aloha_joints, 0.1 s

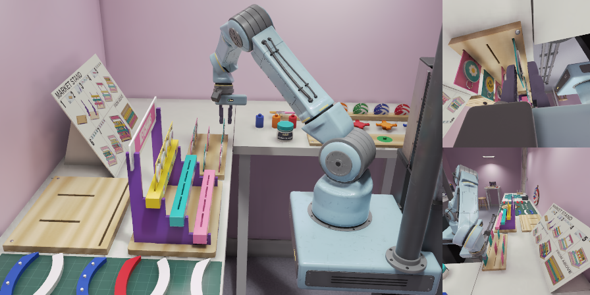R joints 30 44 -36 92 10 81 -12, 394 -390 900, -1 26 -97, -100 -1 0, 16. Torso joints 466. Base. Camera 308 1057 1498, 6 -90 -44, -100 -6 0
[0.528, 0.761, -0.621, 1.613, 0.177, 1.415, -0.207, 0.22, 0.466, 0.000, 0.000, 0.000]

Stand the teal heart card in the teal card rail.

[0.527, 0.761, -0.622, 1.613, 0.176, 1.416, -0.207, 0.00, 0.466, 0.000, 0.000, 0.000]
